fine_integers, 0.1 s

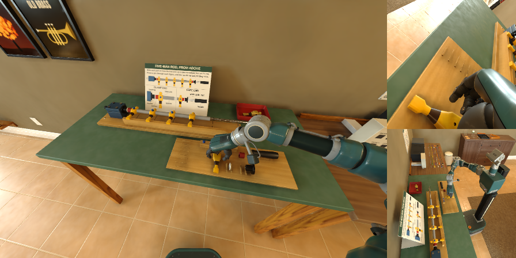R 451 -106 51, 8 -2 -100, 17 98 0, 30, tips 15 16 124, 15 78 125, 6 43 74, -10 40 66, -21 39 60. Base. Head 0 44. Camera 135 -4 530, 72 0 -70, 0 -100 0
45074,-10623,5075,2654,30469,-121,3006,1491,1555,12446,1519,7775,12512,578,4348,7366,-985,4015,6611,-2107,3875,5998,0,0,0,-15,7684

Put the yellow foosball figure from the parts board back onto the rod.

45285,-10735,3732,2641,30384,-227,2428,1491,2055,12446,1519,7375,12512,575,4351,7380,-990,4053,6630,-2078,3867,6005,0,9,1,-17,7684
